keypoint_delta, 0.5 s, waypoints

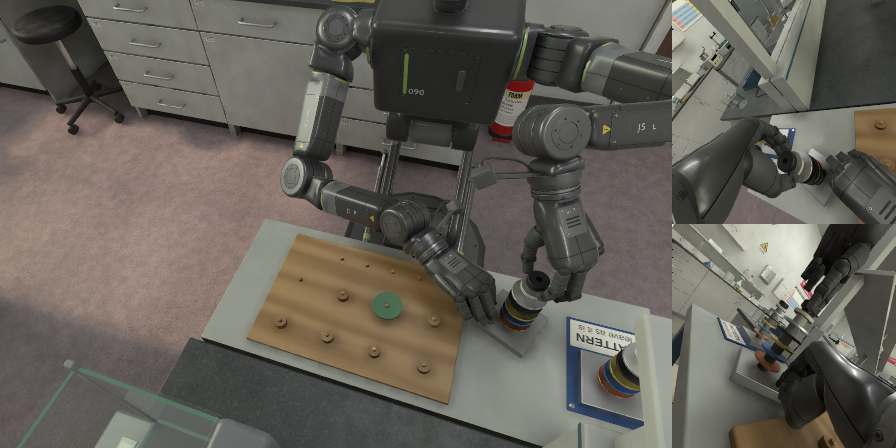R 229 689 325, 37 77 -51, 46 -63 -62, 0, tips 21 44 80, 17 48 125, 6 43 74, -10 40 66, -22 39 60. L 274 558 322, -1 100 0, -32 0 95, 30, tips 16 -24 125, 23 -69 126, 6 -69 125, -10 -40 66, -21 -39 60. Base. Camera 1513, -4 78 62, 100 5 0

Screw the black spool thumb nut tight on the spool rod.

R500515498496504505497505505t501500500i505481491m500500500r500500500l500500500 L499501499501499479501499523t501486496i499510497m499507498r500500497l501500497 B500500500
